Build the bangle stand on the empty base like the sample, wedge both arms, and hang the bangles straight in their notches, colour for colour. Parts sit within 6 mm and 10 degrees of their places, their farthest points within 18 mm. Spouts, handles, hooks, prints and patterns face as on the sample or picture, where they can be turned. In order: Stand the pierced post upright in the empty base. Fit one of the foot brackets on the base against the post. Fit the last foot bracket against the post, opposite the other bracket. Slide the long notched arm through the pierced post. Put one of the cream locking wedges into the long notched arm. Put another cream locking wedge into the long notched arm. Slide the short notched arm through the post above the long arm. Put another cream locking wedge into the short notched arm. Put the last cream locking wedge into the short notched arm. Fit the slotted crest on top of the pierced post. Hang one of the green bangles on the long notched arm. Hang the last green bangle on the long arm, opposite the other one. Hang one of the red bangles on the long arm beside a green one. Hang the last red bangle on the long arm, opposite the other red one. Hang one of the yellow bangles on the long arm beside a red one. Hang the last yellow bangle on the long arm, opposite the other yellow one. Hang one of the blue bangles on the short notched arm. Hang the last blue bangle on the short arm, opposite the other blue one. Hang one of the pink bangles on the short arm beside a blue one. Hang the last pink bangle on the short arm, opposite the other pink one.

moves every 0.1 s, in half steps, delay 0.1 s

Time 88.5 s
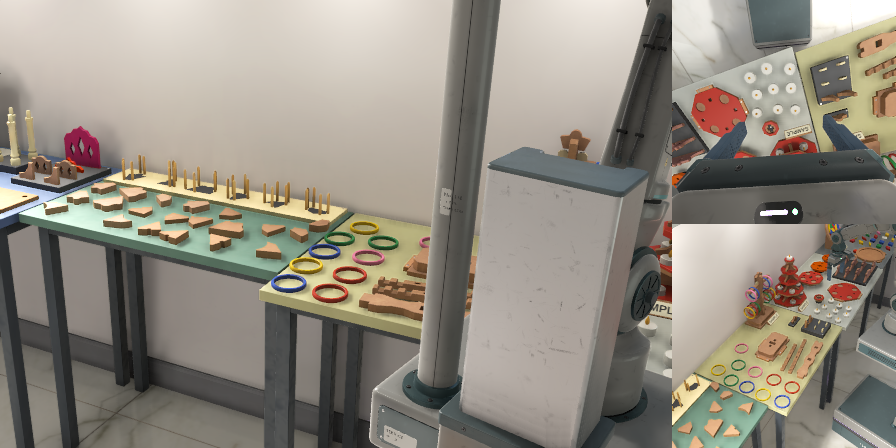C522 R653611540501600500420500560110e605514475

hold
B500500502
B500500506
B500500514
B500500522
B500500529
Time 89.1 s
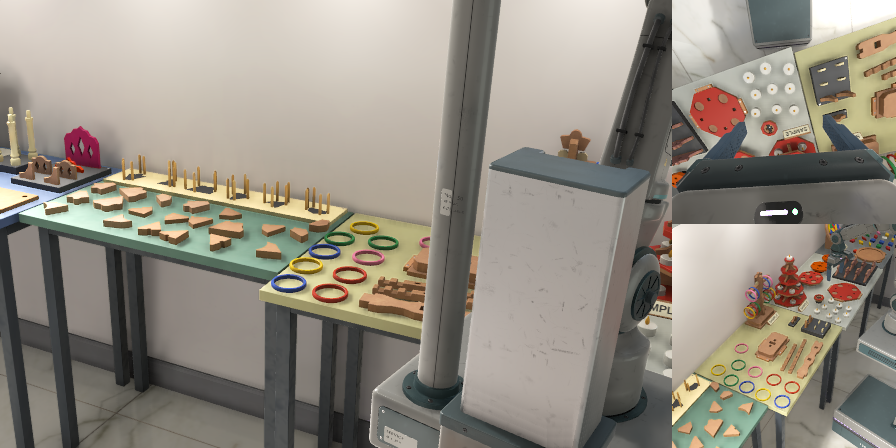C522 R651611541501600500419500559110e605514476

B500500535
R498500500 B500500540
B500500546
B500500552
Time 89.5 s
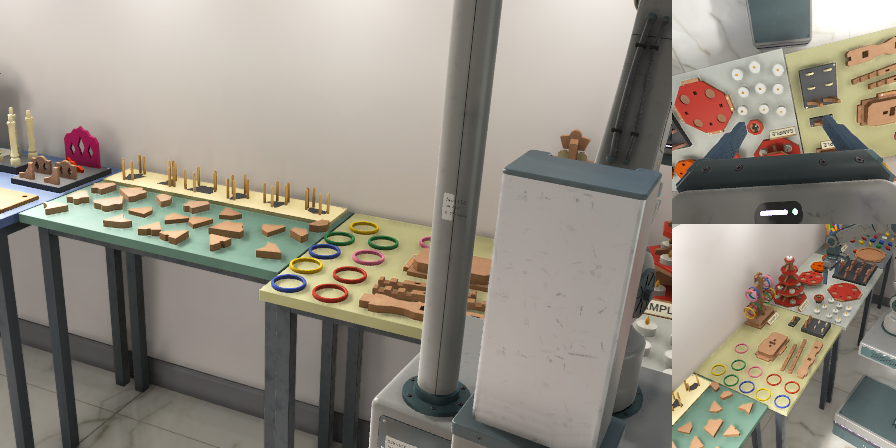C522 R641611547501600500414500551110e602514478

R500500502 B500500558
B500500563
B500500567
B500500572
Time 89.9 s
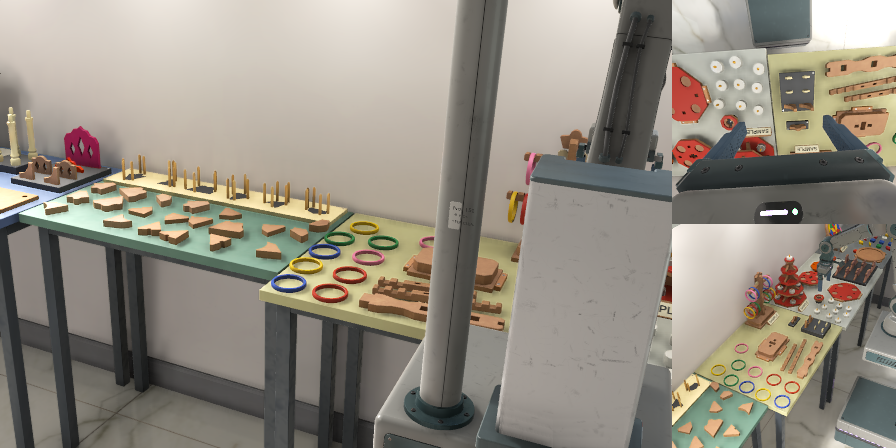C522 R624611557501600500407500536110e596514482

B500500576
B500500579
B500500582
B500500584
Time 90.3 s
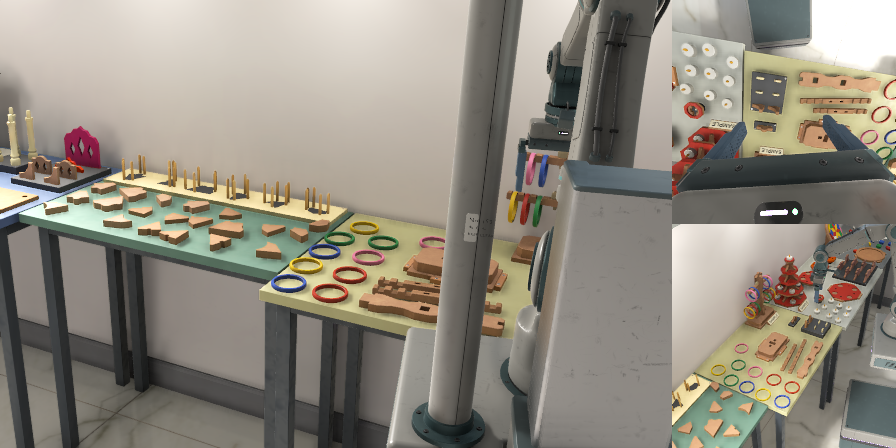C522 R598611564500600501401500515110e588514485

B500500587
B500500588
B500500589
B500500589
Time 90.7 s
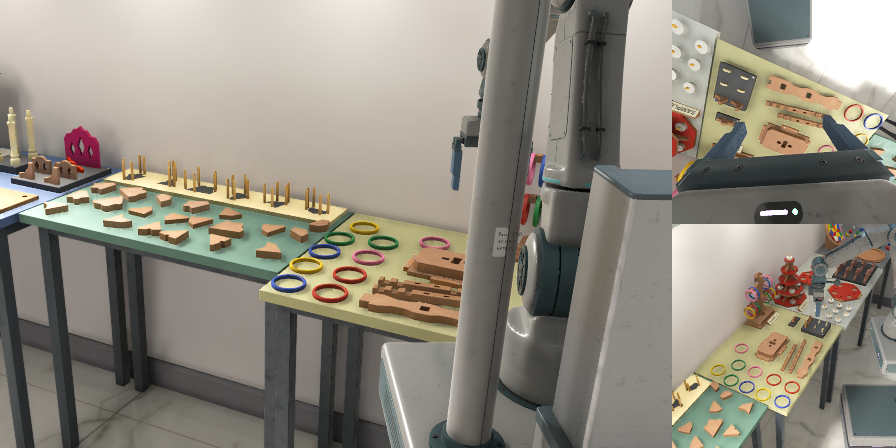C522 R568611566500600501400500490110e577514486

B500500588
B500500587
B500500586
B500500584
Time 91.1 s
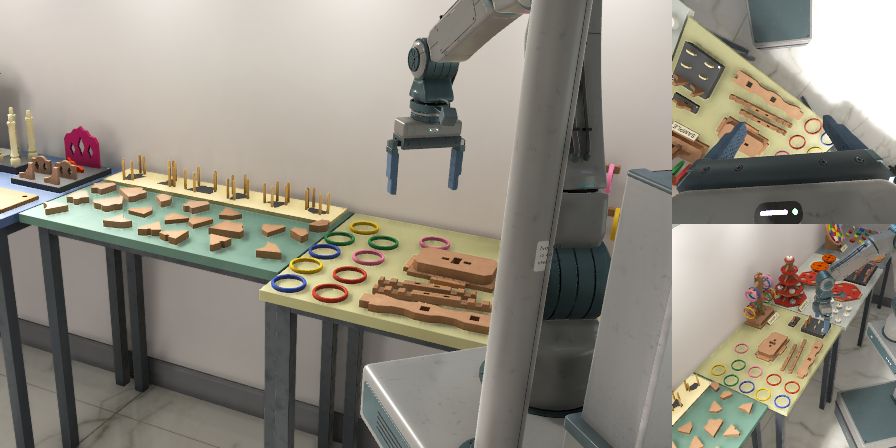C522 R538611559500600501406500465110e567514485

B500500582
B500500578
B500500575
B500500570
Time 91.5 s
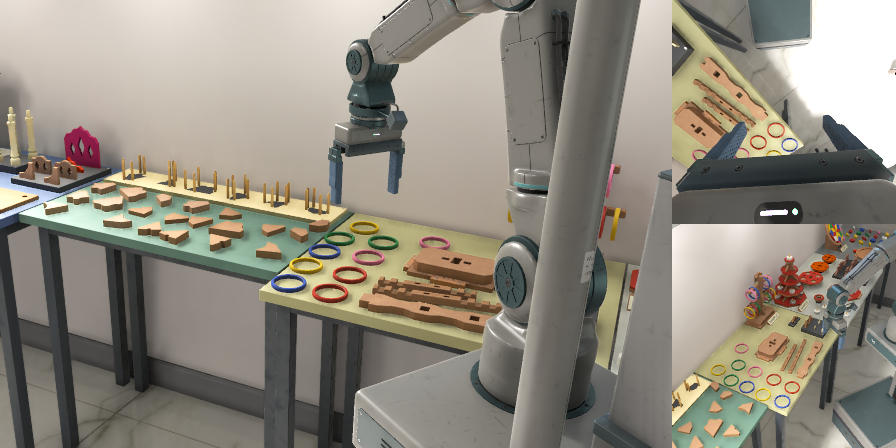C522 R512611547500600501417500444110e557514481

B500500566
B500500561
B500500556
B500500550
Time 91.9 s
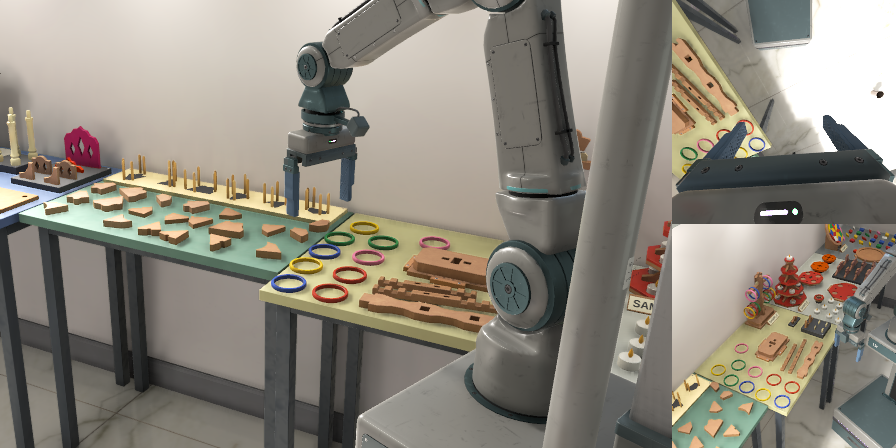C522 R493611532500600501430500429110e551514477

B500500544
B500500537
B500500531
R502500500 B500500525
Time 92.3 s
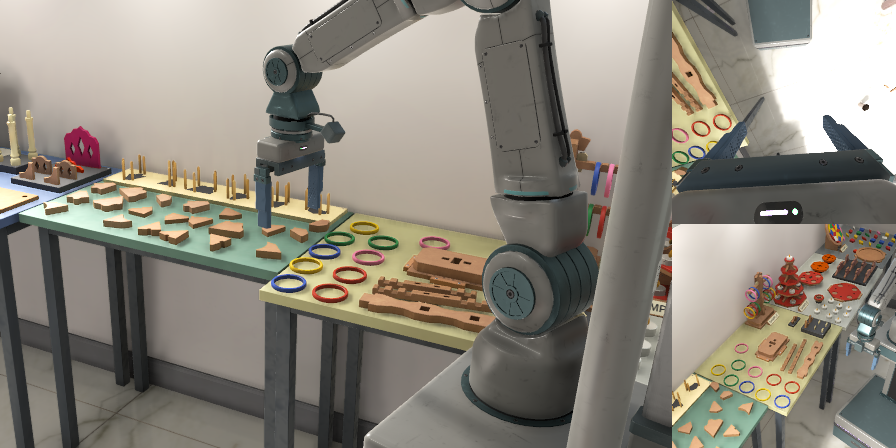C522 R482611520500600501440500420110e547514473

B500500518
R502500502 B500500511
hold
B505500501
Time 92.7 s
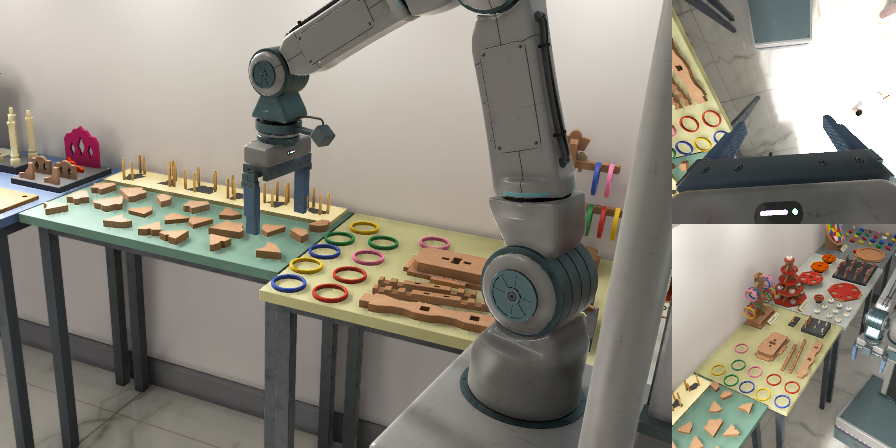C522 R478611514500600501444500417110e545514471

B514500500
R498500502 B525500499
B535500499
B544500499
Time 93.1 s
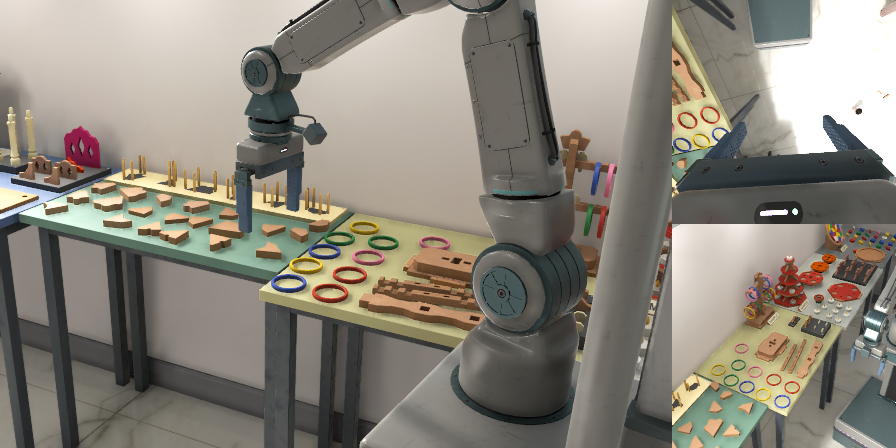C522 R474611517500600501445500417110e541514474

B552500500
B559500500
B564500500
B568500499
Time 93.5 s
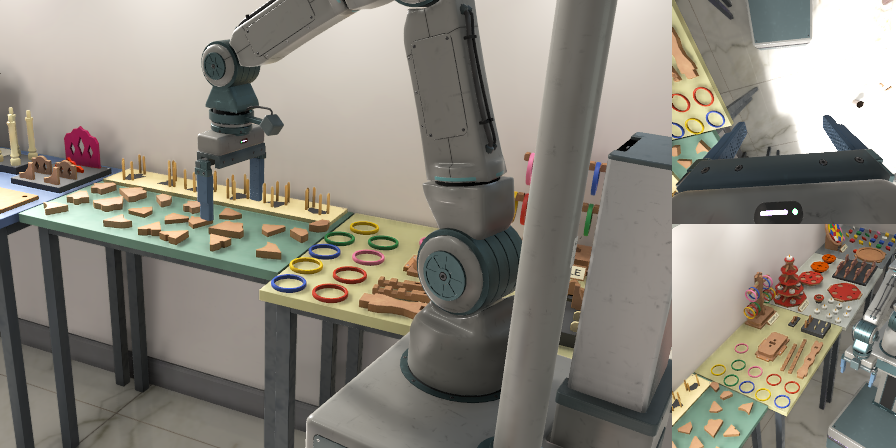C522 R457611529500600501445500417110e523514486

B570500499
B571500500
B569500500
B567500500
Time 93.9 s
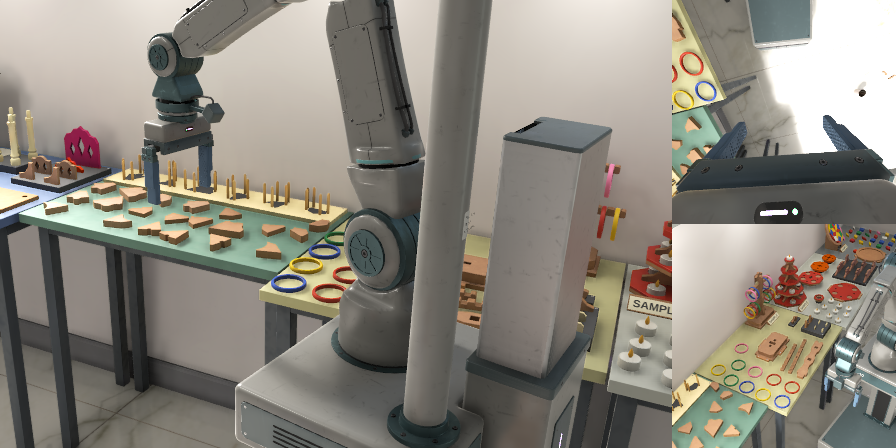C522 R432611546500600501444500417110e499514502

B563500500
B557500500
B550500500
B542500499
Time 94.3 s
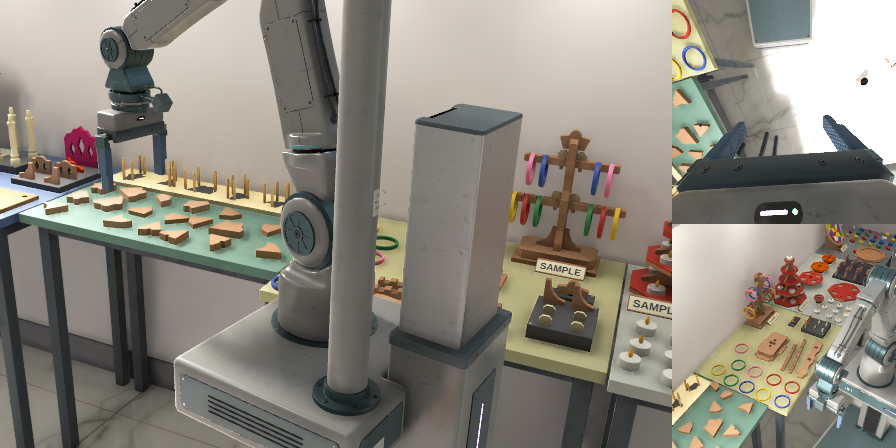C522 R410611561500600501444500417110e477514517

B534500500
B524500500
B513500500
B504500498
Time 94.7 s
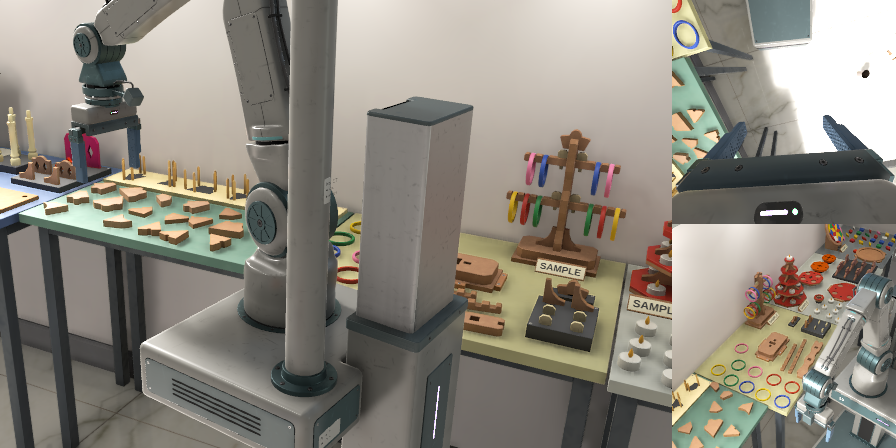C522 R398611569500600501444500417110e465514526

B500500492
B499500483
B500500472
B500500463
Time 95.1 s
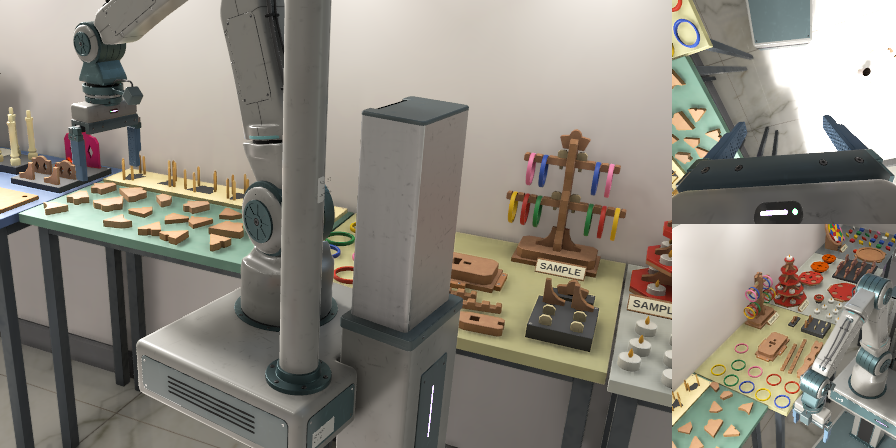C522 R398611571500600501443500418110e464514527

R502500502 B500500454
B500500447
B500500440
B500500433
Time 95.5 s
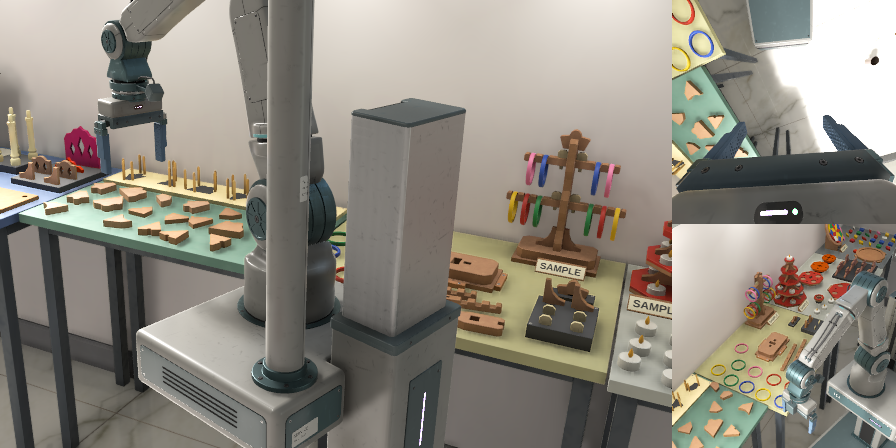C522 R409611583500600501433500426110e468514531

B500500427
B500500423
B500500419
R502500500 B500500416
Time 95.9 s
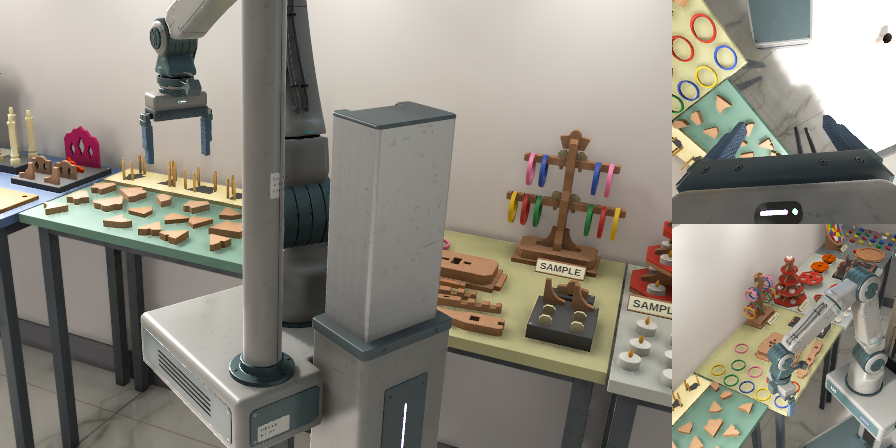C522 R427611600500600501419500441110e475514536

B500500415
B500500415
B500500416
B500500418
